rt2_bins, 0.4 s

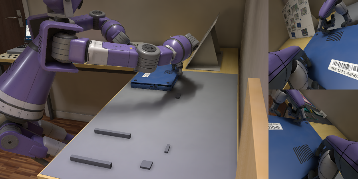R 655 -80 29, 2 9 -100, 19 98 9, 27, tips 16 17 106, 16 76 108, 6 44 75, -10 40 66. L 524 46 29, 8 3 -100, -98 -15 -8, 28, tips 16 -17 106, 16 -76 108, 6 -44 74, -10 -40 66. Base. Camera -85 -1199 514, 37 84 -39, 90 -42 -5

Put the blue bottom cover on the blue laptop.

0 128 128 124 129 128 126 185 128 128 128 128 128 128 128 128 128 128 128 128 129 129 124 129 127 126 186 128 128 128 128 128 128 128 128 128 128 128 128 128 128 128
